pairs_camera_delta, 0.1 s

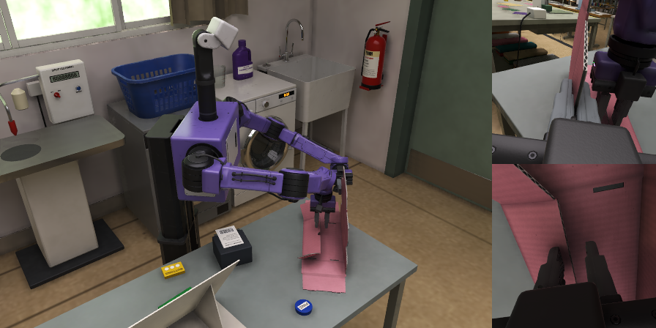R 300 237 1710, 4 87 48, 99 3 -13, 27. L 386 106 1723, -12 52 -85, -99 2 15, 6. Base. Camera 1889, -3 -87 -49

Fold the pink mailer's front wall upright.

R: position x=+4 y=+11 z=+5 rotation rx=-0.2 ry=+0.5 rz=-0.5 grip=-1 | L: position x=+2 y=+8 z=-3 rotation rx=+0.6 ry=+0.2 rz=+0.7 grip=-2 | base forward=+0 left=+0 turn_left=+0.0
